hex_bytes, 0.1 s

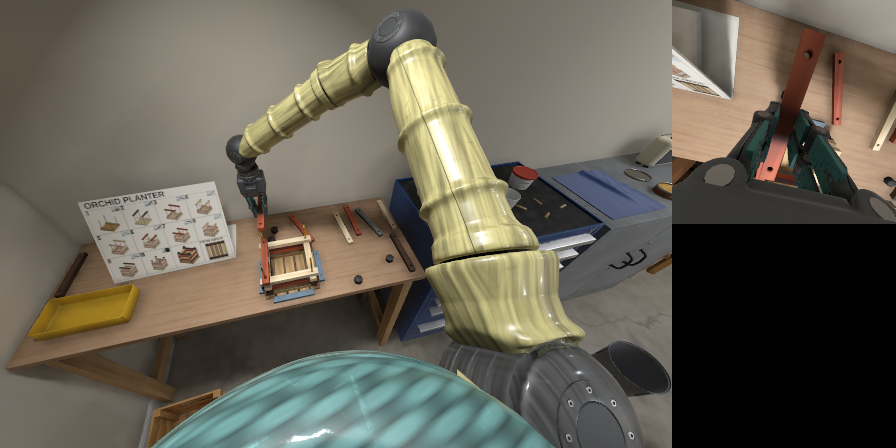R -272 587 643, 0 100 2, 98 0 21, 21. Base. Head -27 46. Camera 782, 0 72 69, 100 0 0

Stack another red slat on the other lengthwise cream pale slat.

7128FA7F87FF7F27F2FFF800800800800800
